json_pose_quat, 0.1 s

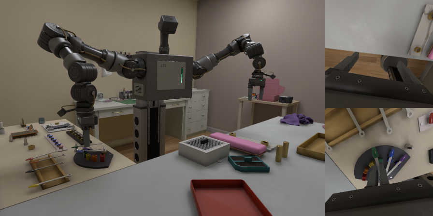R 288 -552 69, 0 0 -100, -100 10 0, 6. L 432 419 212, 0 0 -100, 0 -100 0, 110. Base. Camera 1108 -757 365, -80 57 -18, 58 82 2
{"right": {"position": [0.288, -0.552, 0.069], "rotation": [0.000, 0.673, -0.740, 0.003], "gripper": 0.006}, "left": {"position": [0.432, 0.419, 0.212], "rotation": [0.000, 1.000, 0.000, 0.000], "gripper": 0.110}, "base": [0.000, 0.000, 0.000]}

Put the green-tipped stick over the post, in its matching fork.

{"right": {"position": [0.284, -0.539, 0.060], "rotation": [-0.001, 0.669, -0.744, 0.000], "gripper": 0.000}, "left": {"position": [0.433, 0.419, 0.212]}}
